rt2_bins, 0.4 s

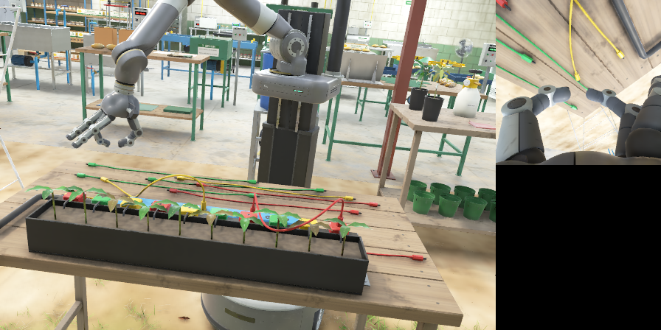R 632 -345 137, 8 -17 -98, 86 -48 16, 25, tips 0 -25 157, 30 124 157, 0 23 160, -30 125 157. Base. Camera 1640 534 572, -87 -36 -34, -41 91 9

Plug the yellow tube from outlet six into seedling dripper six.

0 130 109 95 117 147 178 213 128 128 128 128 128 128 128 128 128 128 128 128 128 128 128
